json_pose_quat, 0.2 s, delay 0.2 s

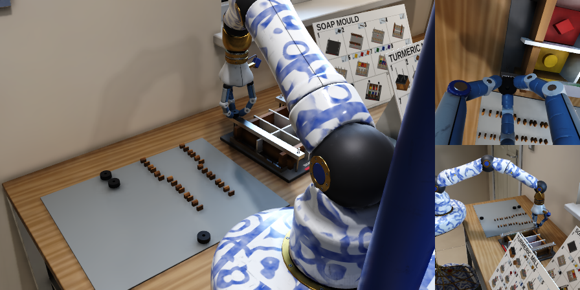R 565 -348 87, 0 0 -100, -89 46 0, 20, tips 0 -18 145, 15 10 145, -16 9 146. Base. Camera -131 470 662, 57 -62 -54, -73 -68 1
{"arm": {"position": [0.565, -0.348, 0.087], "rotation": [0.000, 0.519, -0.855, 0.001], "gripper": 0.020, "thumb": [0.000, -0.018, 0.145], "index": [0.015, 0.010, 0.145], "middle": [-0.016, 0.009, 0.146]}, "base": [0.000, 0.000, 0.000]}

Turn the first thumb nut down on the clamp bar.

{"arm": {"position": [0.564, -0.348, 0.086], "rotation": [0.003, 0.344, -0.939, 0.002], "gripper": 0.007, "thumb": [0.000, -0.017, 0.145], "index": [0.014, 0.010, 0.145], "middle": [-0.015, 0.009, 0.146]}}
